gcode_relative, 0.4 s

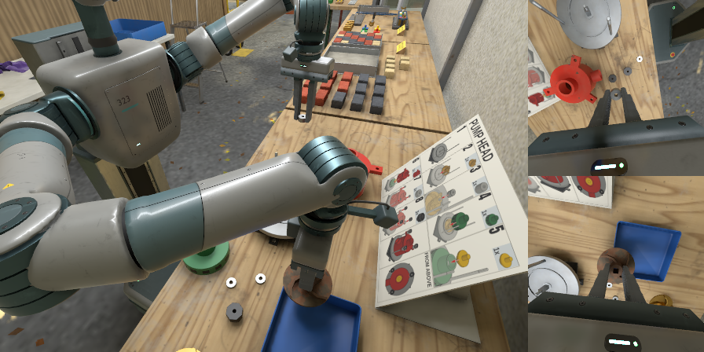R 702 -192 114, -1 0 -100, 12 -99 0, 29. L 521 218 201, 0 0 -100, -100 2 0, 24. Base. Camera 753 -445 586, -36 65 -67, 88 47 -2

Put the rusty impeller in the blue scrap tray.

T1 G91 G1 X28.7 Y-39.7 Z-16.4 A0.0 B0.0 C0.0 S0.7
T2 G91 G1 X0.0 Y0.0 Z0.0 A0.0 B0.0 C0.0 S0.0
